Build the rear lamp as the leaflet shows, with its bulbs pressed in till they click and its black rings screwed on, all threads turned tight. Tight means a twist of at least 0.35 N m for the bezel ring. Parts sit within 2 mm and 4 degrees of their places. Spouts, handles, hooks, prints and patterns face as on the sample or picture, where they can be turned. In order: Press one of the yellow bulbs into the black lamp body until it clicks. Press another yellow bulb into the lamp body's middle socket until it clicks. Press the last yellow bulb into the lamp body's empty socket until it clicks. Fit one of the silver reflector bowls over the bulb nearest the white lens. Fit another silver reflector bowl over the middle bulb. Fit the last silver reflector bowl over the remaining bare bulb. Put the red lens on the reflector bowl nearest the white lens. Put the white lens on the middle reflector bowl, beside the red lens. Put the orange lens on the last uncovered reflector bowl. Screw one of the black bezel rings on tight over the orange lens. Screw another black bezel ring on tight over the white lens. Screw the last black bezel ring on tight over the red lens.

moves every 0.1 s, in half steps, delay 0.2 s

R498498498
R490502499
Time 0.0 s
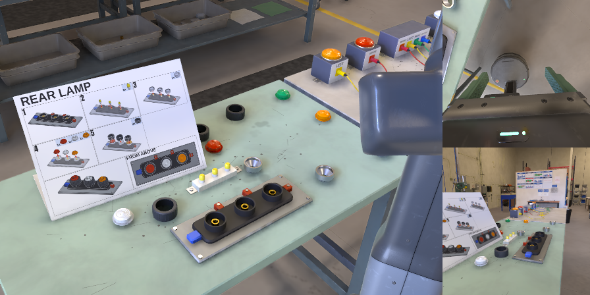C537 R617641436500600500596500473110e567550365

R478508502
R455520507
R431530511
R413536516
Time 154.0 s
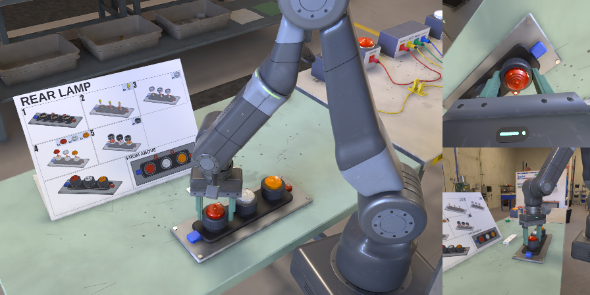C537 R499700448500600500402500519059e533559425

R503500500500604500500
R503500500500606500500
R503500500500606500500
R503500500500604500500
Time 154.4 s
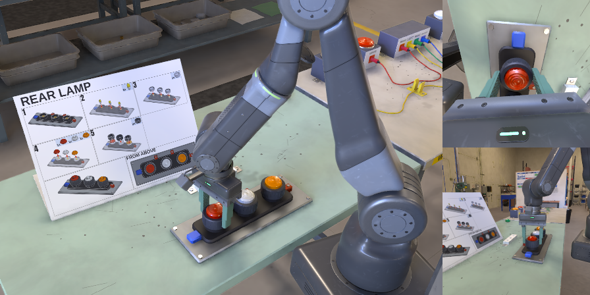C537 R499700448500600500443500582059e533559425

R503500500500604500500
R503500500500604500500
R503500500500604500500
R503500500500604500500
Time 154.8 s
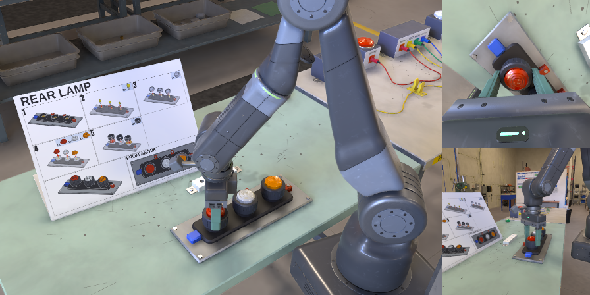C537 R499700448500600500517500599059e533559425

R503500500500606500500
R503502500500606500500
R503502500500604500500
R503502500500604500500
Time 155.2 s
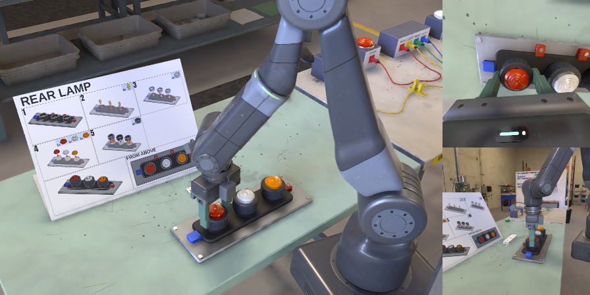C537 R499700448500600500581500558059e533559425

R501502501501610501500
R501502501501618501500
R501502501500620500500
R503500503499616501500
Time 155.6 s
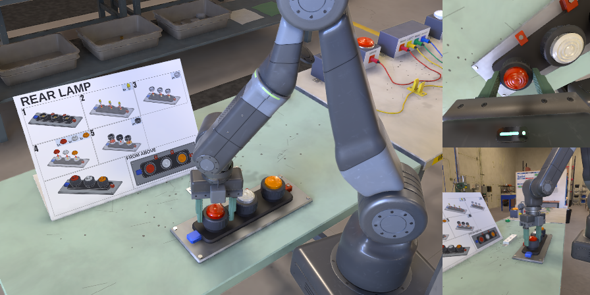C537 R499701448500600501600500491060e533559425

R503500503500604500500
R503500500500590500500
R503500500500574500493
R503500500500560500504
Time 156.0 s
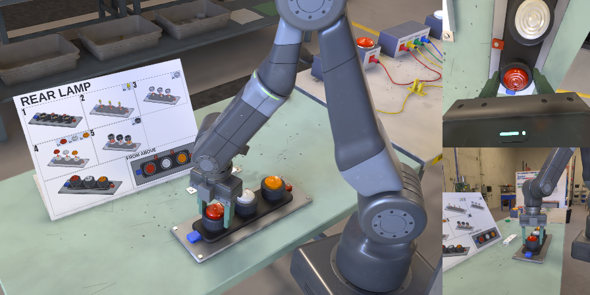C537 R499701448500600500573500431061e533559425

R503500500500536500500
hold
hold
hold
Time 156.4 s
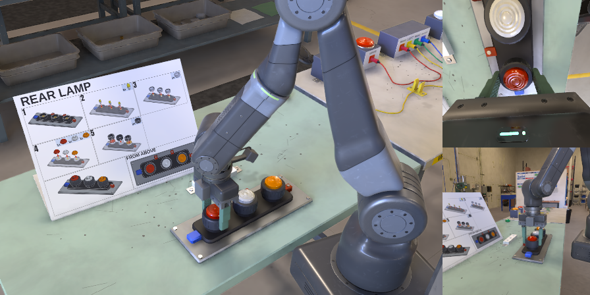C537 R499701448500600500556500417060e533559425

R504500501
hold
hold
R504500501500512500514
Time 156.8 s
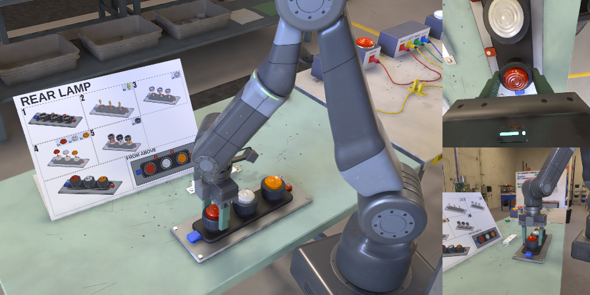C537 R499701448500600500555500417060e533559425

hold
hold
hold
hold
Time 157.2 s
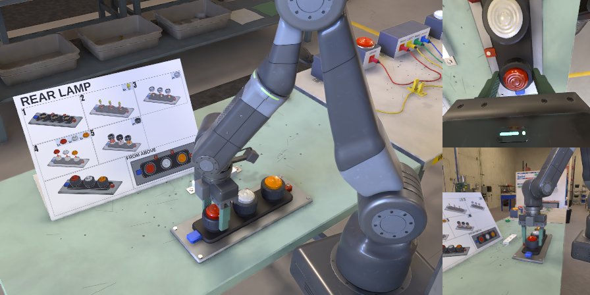C537 R499701448500600500553500415074e533559425

hold
hold
hold
R500486500
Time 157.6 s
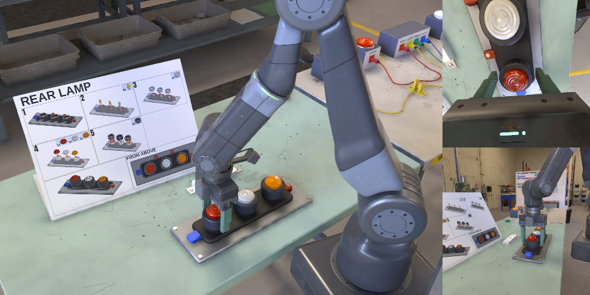C537 R499701448500600500551500414074e532559425

R500470500
R503444500
R503424500
R503416500
R503418500
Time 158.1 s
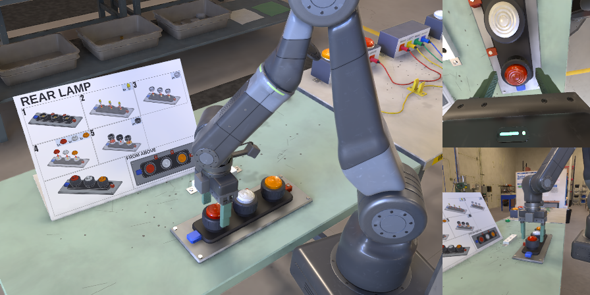C537 R499692448500600500551500414074e543554423

R503438500
R500460500
R500482500
R501494501
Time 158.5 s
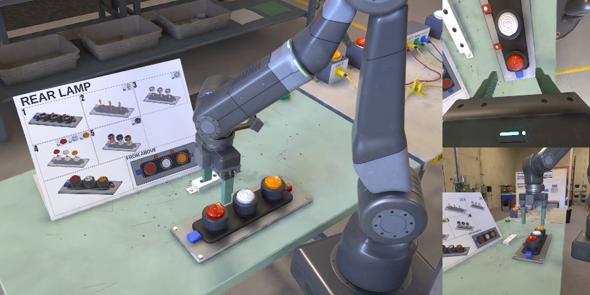C537 R499677448500600500551500414074e556550421

hold
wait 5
R500500500
hold
R501500501
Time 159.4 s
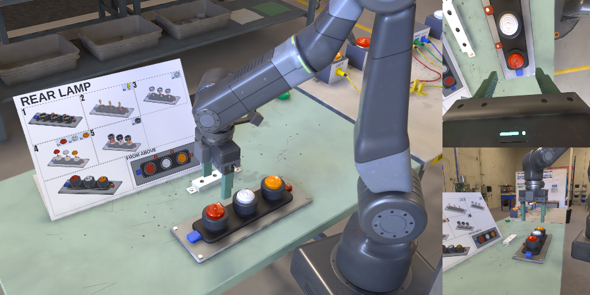C537 R499676448500600500551500414074e556550421

hold
hold
hold
hold
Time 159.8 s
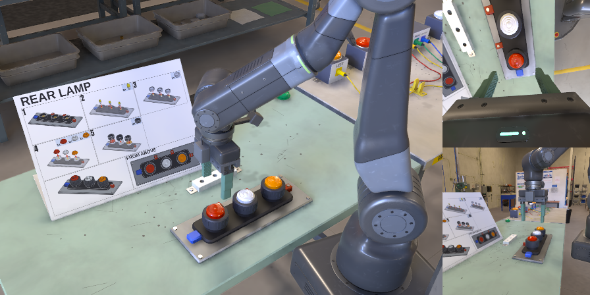C537 R499676448500600500551500414074e556550421

hold
hold
hold
hold
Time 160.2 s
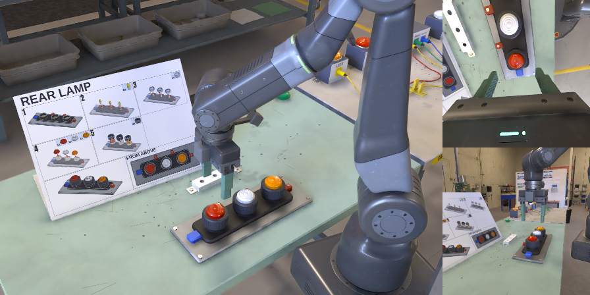C537 R499676448500600500551500414074e556550421

done
